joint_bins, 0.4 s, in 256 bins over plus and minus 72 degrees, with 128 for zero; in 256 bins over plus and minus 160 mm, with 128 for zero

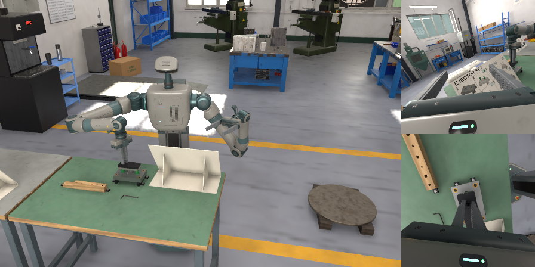R joints 78 53 -74 130 89 -100 -161, 466 -246 981, 0 0 -100, -84 54 0, 17. L joints 6 33 46 142 -80 77 -18, 442 318 1184, 71 -70 -7, -71 -70 -13, 128. Torso joints 717. Base. Camera 2160 282 2002, -90 -3 -44, -3 100 -1

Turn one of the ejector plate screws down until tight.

128 128 128 128 128 128 128 0 128 128 128 128 128 128 128 255 128 128 128 128
